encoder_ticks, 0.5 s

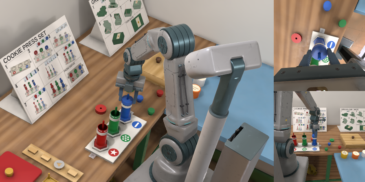R joints 6 13 -20 128 7 40 31, 397 -151 126, 0 0 -100, -88 -47 0, 48. Torso joints 531. Base. Camera -344 1019 1367, 39 -65 -65, -78 -61 13
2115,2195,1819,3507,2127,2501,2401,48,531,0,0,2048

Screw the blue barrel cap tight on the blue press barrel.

2013,2210,1704,3510,2175,2499,2992,38,531,0,0,2048
